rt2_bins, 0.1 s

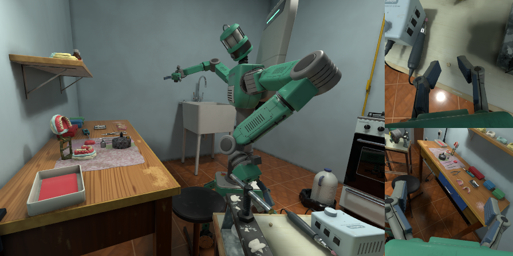R 548 -298 475, 17 94 -31, 98 -15 9, 116. L 75 724 60, -43 63 -65, 82 57 0, 32. Base. Camera 275 1230 391, 6 -98 -20, -100 -7 4

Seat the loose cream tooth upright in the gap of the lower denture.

0 128 128 128 128 128 128 0 124 130 126 129 128 132 185 128 128 128
